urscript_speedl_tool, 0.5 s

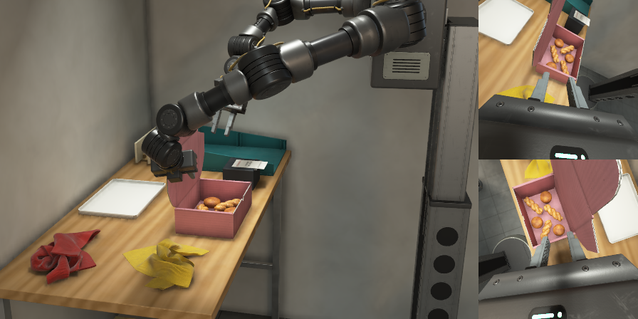R -61 584 1973, -27 85 -45, -93 -11 36, 35. L -150 601 1616, 17 62 77, 98 -16 -9, 35. Base. Camera 828, 0 33 95, 100 0 0

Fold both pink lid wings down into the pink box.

speedl(in_tool([-0.050, 0.129, -0.061, 0.23, -0.55, -0.15]), a=5) # right
rq_move(175) # right
speedl(in_tool([0.096, -0.062, 0.004, 0.04, -0.63, 0.20]), a=5) # left
rq_move(174) # left
set_base([0.000, 0.000, 0.000])
